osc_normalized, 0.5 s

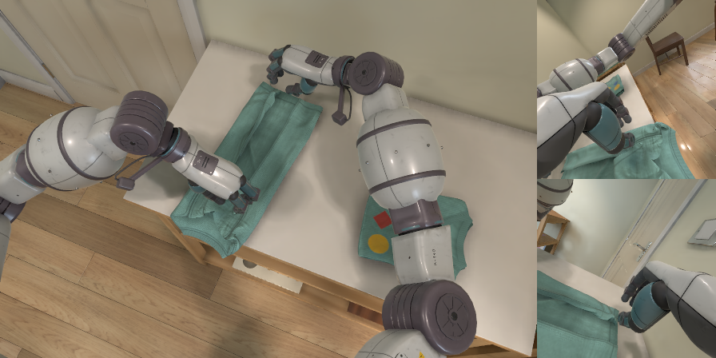R 920 53 873, 8 44 -89, 18 88 45, 22, tips 21 37 153, 30 79 154, 6 79 154. L 602 38 892, 1 -10 -99, -9 99 -10, 22, tips 21 -37 153, 30 -79 154, 6 -79 154. Base. Camera 361 -210 1743, 34 21 -92, 40 -91 -6

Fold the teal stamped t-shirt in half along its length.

[0.000, -0.038, 0.015, -0.014, 0.008, -0.054, 0.31, -0.001, -0.069, 0.001, 0.000, 0.072, 0.000, 0.000, 0.069, 0.000, 0.057, 0.046, 0.022, -0.007, -0.004, 0.054, 0.31, 0.000, 0.072, 0.000, 0.002, -0.070, 0.002, 0.000, -0.069, 0.000, 0.000, 0.000, 0.000]
